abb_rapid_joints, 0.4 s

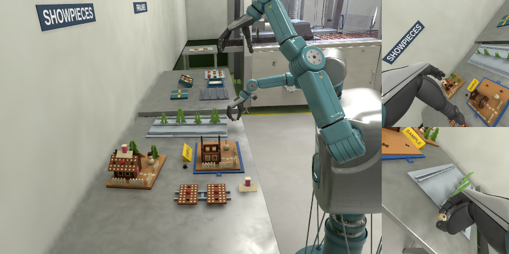R joints 122 71 -118 83 105 -46 -12, 588 -449 46, -1 0 -100, 95 32 -1, 16, tips 15 30 124, 24 61 125, 7 61 125. L joints 160 -20 -47 6 54 -109 25, 496 9 524, 6 0 -100, -100 0 -6, 96, tips 15 12 123, 21 -106 124, 4 -106 125. Torso joints 204. Base. Camera 278 1209 711, 31 -87 -39, -95 -31 -6
T_ROB_R: MoveAbsJ [122.4,71.1,-117.8,83.4,104.7,-45.6,-12.2], vmax, fine, tool0;
T_ROB_R: g_MoveTo 16.0;
T_ROB_R: Set_thumb [15.1,30.0,124.2];
T_ROB_R: Set_index [23.8,61.2,125.3];
T_ROB_R: Set_middle [6.7,60.7,124.6];
T_ROB_L: MoveAbsJ [159.6,-19.8,-46.9,5.6,53.9,-108.7,25.3], vmax, fine, tool0;
T_ROB_L: g_MoveTo 96.0;
T_ROB_L: Set_thumb [15.2,12.0,123.1];
T_ROB_L: Set_index [21.2,-105.7,124.2];
T_ROB_L: Set_middle [4.1,-106.2,125.3];
Set_torso [203.8];
Set_base [0.0,0.0,0.0];

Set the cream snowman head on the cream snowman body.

T_ROB_R: MoveAbsJ [120.2,66.9,-113.6,85.2,113.7,-49.9,-27.2], vmax, fine, tool0;
T_ROB_R: g_MoveTo 0.8;
T_ROB_R: Set_thumb [16.8,39.9,121.2];
T_ROB_R: Set_index [22.8,55.1,123.4];
T_ROB_R: Set_middle [5.7,58.7,123.6];
T_ROB_L: MoveAbsJ [159.5,-19.7,-46.7,6.2,53.7,-108.9,25.5], vmax, fine, tool0;
